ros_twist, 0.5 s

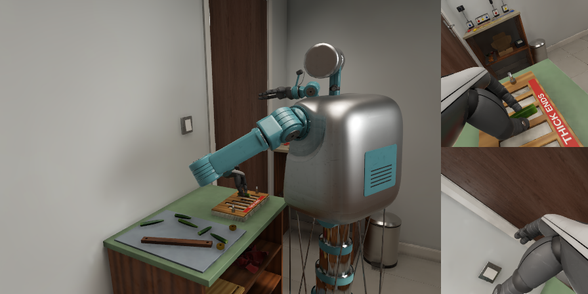R 464 -28 507, 38 93 -3, 90 -37 -23, 96, tips 15 -12 123, 21 106 124, 4 106 125. L 374 170 74, -29 -18 -94, -52 86 -1, 5, tips 16 -31 124, 16 -58 125, 6 -44 68. Base. Camera -719 957 615, 83 -51 -23, -53 -85 -4

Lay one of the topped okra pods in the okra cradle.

right_twist: {linear: {x: 0.000, y: 0.000, z: 0.000}, angular: {x: 0.00, y: 0.00, z: 0.00}}
right_gripper: {position: 0.096}
right_thumb: {thumb_x: 0.000, thumb_y: 0.000, thumb_z: 0.000}
right_index: {index_x: 0.000, index_y: 0.000, index_z: 0.000}
right_middle: {middle_x: 0.000, middle_y: 0.000, middle_z: 0.000}
left_twist: {linear: {x: -0.002, y: -0.023, z: -0.004}, angular: {x: 0.00, y: 0.00, z: -0.06}}
left_gripper: {position: 0.000}
left_thumb: {thumb_x: 0.000, thumb_y: 0.000, thumb_z: 0.000}
left_index: {index_x: 0.000, index_y: 0.000, index_z: 0.000}
left_middle: {middle_x: 0.000, middle_y: 0.000, middle_z: 0.000}
cmd_vel: {linear: {x: 0.000, y: 0.000}, angular: {z: 0.000}}
